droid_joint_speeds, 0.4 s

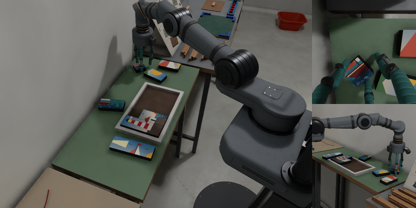R joints 4 12 74 33 -24 84 171, 732 -156 29, 5 -1 -100, -52 -86 -2, 65. Torso joints 782. Base. Camera 57 612 756, 43 -56 -71, -80 -60 -1

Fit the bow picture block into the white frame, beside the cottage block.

[-0.16, 0.18, -0.39, 0.39, -0.01, 0.01, -0.10, 0.52, 0.000, 0.000, 0.000, 0.000]
